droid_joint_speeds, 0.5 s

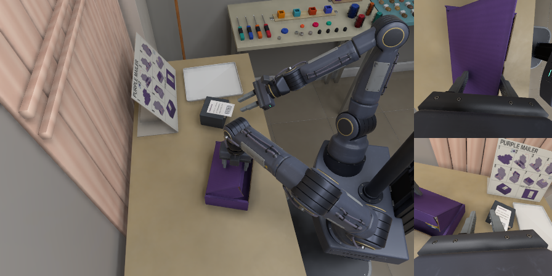R joints 51 -1 51 126 -77 3 38, 494 -216 1015, 81 16 -56, 35 -90 25, 32. L joints -14 41 22 81 -33 74 -45, 491 24 943, 1 0 -100, -100 1 -1, 67. Torso joints 440. Base. Camera 444 579 1928, 14 -55 -82, -98 -18 -5

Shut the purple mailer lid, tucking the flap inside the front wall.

[-0.17, 0.28, -0.44, 0.10, 0.93, -0.64, -1.70, 0.71, -0.15, -0.21, -0.17, 0.64, -0.46, -0.72, 0.52, 0.40, 0.000, 0.000, 0.000, 0.000]
